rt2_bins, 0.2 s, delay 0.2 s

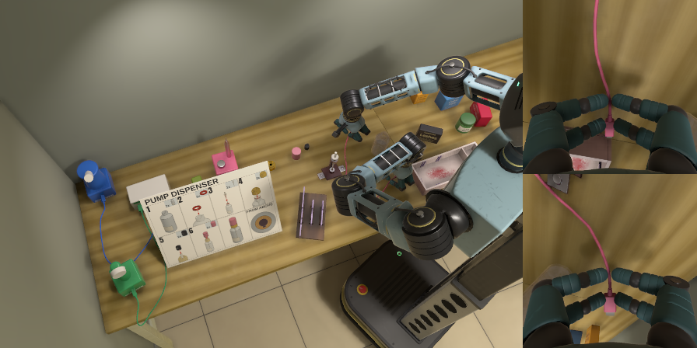R 520 -89 58, 1 -20 -98, 100 5 0, 3, tips 19 -10 109, 19 10 109, -19 13 111, -19 -13 111. L 298 -68 25, 1 4 -100, 99 -11 1, 3, tips 19 10 109, 19 -9 109, -19 -12 111, -19 12 111. Base. Camera 33 720 1472, 36 -29 -89, -66 -75 -3

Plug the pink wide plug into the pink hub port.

0 128 128 128 128 128 128 248 128 128 128 128 128 128 128 128 128 128 128 128 128 128 128 128 128 128 247 128 128 128 128 128 128 128 129 128 128 127 127 128 128 128
